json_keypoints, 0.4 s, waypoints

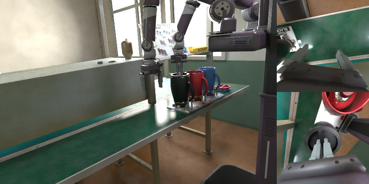R 348 142 971, 0 -1 -100, -83 -55 1, 11. L 345 388 945, 0 0 -100, 34 94 0, 94. Base. Camera -418 1100 1197, 75 -61 -25, -64 -76 -9
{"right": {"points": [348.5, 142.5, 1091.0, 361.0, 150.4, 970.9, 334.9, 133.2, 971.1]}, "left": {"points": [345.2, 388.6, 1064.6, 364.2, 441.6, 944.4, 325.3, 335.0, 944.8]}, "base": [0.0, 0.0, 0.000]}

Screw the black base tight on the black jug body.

{"right": {"points": [348.9, 143.2, 1090.9, 358.2, 139.2, 970.9, 338.9, 144.3, 970.9]}, "left": {"points": [345.2, 388.3, 1064.7, 364.2, 441.5, 944.6, 325.2, 334.8, 944.9]}, "base": [0.1, -0.1, 0.000]}
